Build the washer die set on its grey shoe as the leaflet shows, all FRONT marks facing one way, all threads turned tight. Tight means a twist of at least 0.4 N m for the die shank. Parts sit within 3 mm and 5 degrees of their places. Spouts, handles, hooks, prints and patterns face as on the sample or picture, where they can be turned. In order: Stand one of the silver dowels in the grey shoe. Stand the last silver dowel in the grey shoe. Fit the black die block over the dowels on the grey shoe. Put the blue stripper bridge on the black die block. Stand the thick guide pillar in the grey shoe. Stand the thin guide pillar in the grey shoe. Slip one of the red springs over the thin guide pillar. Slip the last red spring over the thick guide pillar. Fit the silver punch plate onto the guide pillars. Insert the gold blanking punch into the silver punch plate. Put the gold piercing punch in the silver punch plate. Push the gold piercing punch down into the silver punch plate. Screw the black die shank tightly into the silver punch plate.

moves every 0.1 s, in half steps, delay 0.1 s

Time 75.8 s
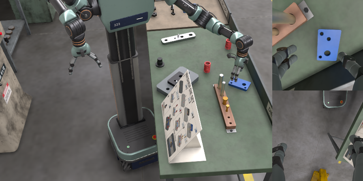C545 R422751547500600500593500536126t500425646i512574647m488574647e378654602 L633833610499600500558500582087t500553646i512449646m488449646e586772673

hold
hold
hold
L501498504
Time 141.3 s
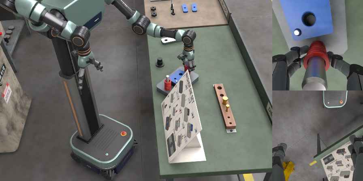C545 R430751530500600500555500584126t500425646i512574647m488574647e363653549 L562842642500600497451503587033t500526645i512476646m488476646e491779679

hold
Lt500484495i500514496m500512496
L498498502t500495499i500505499m500504499
Lt500501500i500499500m500499500
L498496502t500502500i500498500m500498500
L498486502t500503500i500497500m500497500
L498470502t500504500i500496500m500496500
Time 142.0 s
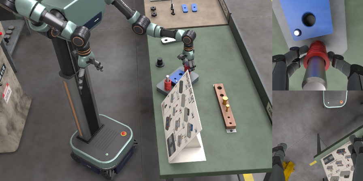C545 R430751530500600500555500584126t500425646i512574647m488574647e363654549 L562841642500600497451502587037t500528645i512473647m488474646e491779679

L498450502t500513500i500488500m500487500
L498434502t500515500i500485500m500484500
L498426502
L500428506
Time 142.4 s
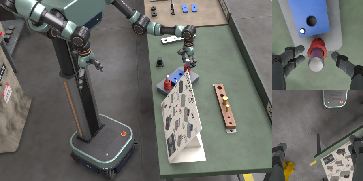C545 R430751530500600500555500584126t500425646i512574647m488574647e363654549 L562831641500600497451503587061t500540645i512462647m488462647e491779680

L499430530502504500500
L498436560502506500500
L495454596500508500500
L494472622500510500500
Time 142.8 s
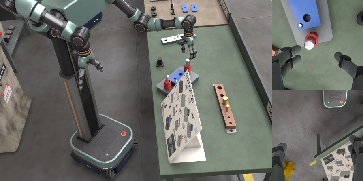C545 R430751530500600501555500584126t500425646i512574647m488574647e363654549 L562817649501600498453502588070t500544645i512458647m488457646e493778685

L494484636500510502500
L496490636500508502500
L496496634502508500500
L496500632502508500500
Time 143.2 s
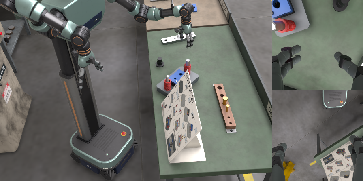C545 R430751531500600500555500584126t500425646i512574647m488574647e363654549 L561814677500600498459502591070t500544645i512457647m488457646e493777710

L494506630502508500500
L494510630500508500500
L494518628500508500500
L494524628500506500500
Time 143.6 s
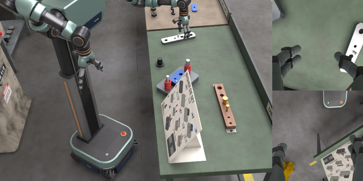C545 R430751530500600500555500584126t500425646i512574647m488574647e363654549 L561816704500600499465501594070t500544645i512457647m488457646e489766736

L494532628502506500500
L494540622502508500500
L494556616502508500500
L495570606500508498500
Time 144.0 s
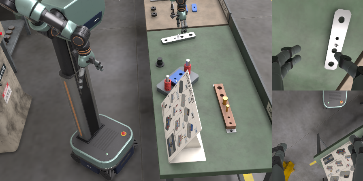C545 R430751531500600500555500584126t500425646i512574647m488574647e363653549 L560824731499600500470500595070t500544645i512457647m488457646e485752752

L495588584500506498500
L496596562502506498500
L497586532
L498564512502502500500
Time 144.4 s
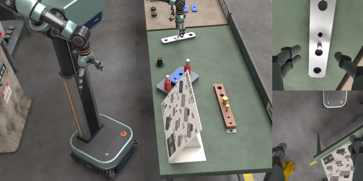C545 R430751531500600500555500584126t500425646i512574647m488574647e363653549 L559843747500600499474501597070t500544645i512457647m488457646e483758749

L498532498
hold
hold
hold
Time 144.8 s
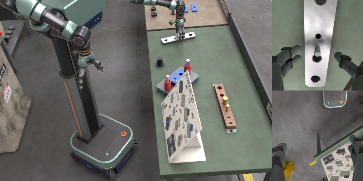C545 R430751530500600500555500584126t500425646i512574647m488574647e363653549 L559850747500600500475500597070t500544645i512457647m488457646e485764744

hold
hold
hold
hold
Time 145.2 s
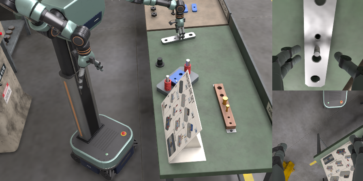C545 R430751531500600500555500584126t500425646i512574647m488574647e363653549 L559849748500600500475500597070t500544645i512457647m488457646e485764744

hold
hold
L490512496500502500500
L484528493500502498500
L486534496
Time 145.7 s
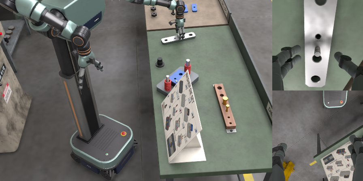C545 R430751531500600500555500584126t500425646i512574647m488574647e363653549 L559850747500600500475500597070t500544645i512457647m488457646e484764743

L494528498
L498516498
hold
hold
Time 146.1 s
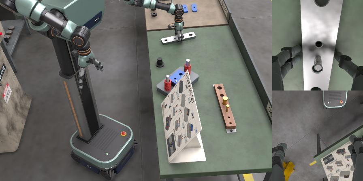C545 R430751531500600500555500584126t500425646i512574647m488574647e363653549 L558857746500600500476500597070t500544645i512457647m488457646e484767741

hold
Lt500495500i500504500m500504500
Li500505500m500505500
Lt500495500m500505500
Lt500495500i500505500m500505500
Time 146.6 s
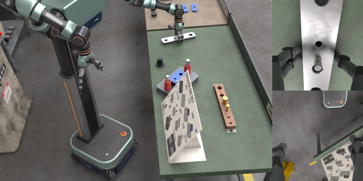C545 R430751531500600500555500584126t500425646i512574647m488574647e363653549 L558857747501600500476500597063t500540645i512461647m488460646e484767741

Lt500495500i500505500m500505500
Lt500500501i500505500m500505500
Lt500501500i500501500m500505500
Lt500487498i500509499m500509499
Lt500472492i500519495m500518496
Lt500461486i500528492m500526493
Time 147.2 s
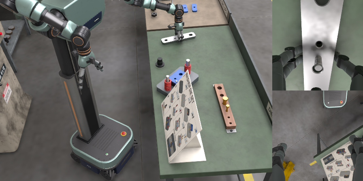C545 R430751530500600500555500584126t500425646i512574647m488574647e363653549 L558857746501600500476500597057t500539646i512465647m488465647e484767741

Lt500463487m500527493
L498496500t500463487i500529492m500528492
hold
hold
L498472498
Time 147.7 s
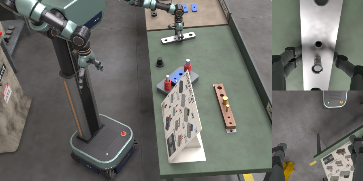C545 R430751531500600500555500584126t500425646i512574647m488574647e363653549 L558857747500600500476500597054t500536645i512466646m488466646e484767741

L500446490500498500500
L507412466500492500500
L508390436500488498500
L505380406500488498500
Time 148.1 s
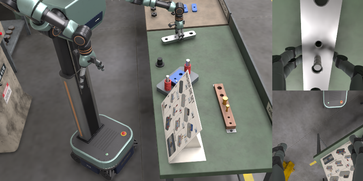C545 R431751531500600500555500584126t500425646i512574647m488574647e363654549 L558851744500600500473500596054t500536645i512465647m488465646e483764745

L503394394502488500500
L506414382500488500500
L506434380500486500500
L504444380498488500500
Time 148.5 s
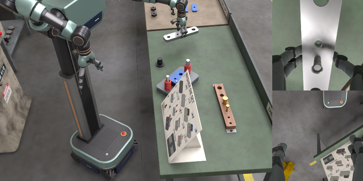C545 R430751531500600500555500584126t500425646i512574647m488574647e362654549 L560832724500600501464499593054t500536645i512465647m488465646e484761746

L500446378498488500500
L490452378500488500500
L486452373500488498500
L482454373500488498500
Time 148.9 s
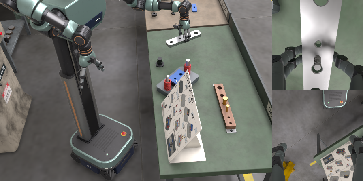C545 R431751531500600500555500584126t500425646i512574647m488574647e363654549 L561824699500600500455500590054t500536645i512465647m488465646e488771731

L480456371498488500500
L478460373498488500500
L476464377500488500500
L472466379500488500500
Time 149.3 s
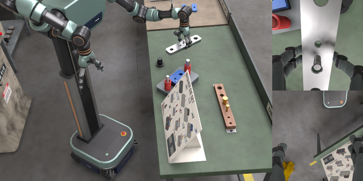C545 R431751530500600500555500584126t500425646i512574647m488574647e363654549 L558818672500600500448500585054t500536645i512465647m488465647e490780709

L466468377500486498500
L462472375500486498500
L458474375498486500500
L458480383498486500500
